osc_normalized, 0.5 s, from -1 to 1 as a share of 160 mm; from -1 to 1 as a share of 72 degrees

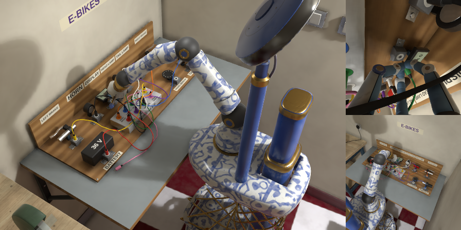R 667 66 74, 53 -19 -82, 82 -10 56, 1, tips 0 -3 142, 9 4 145, -11 -1 145. Base. Camera -342 1078 1387, 38 -58 -72, -84 -54 -1

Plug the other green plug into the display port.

[-0.021, -0.001, 0.223, 0.069, 0.149, 0.063, 0.97, 0.000, 0.000, 0.000, 0.000, 0.000, 0.000, 0.000, 0.000, 0.000, 0.000, 0.000, 0.000]
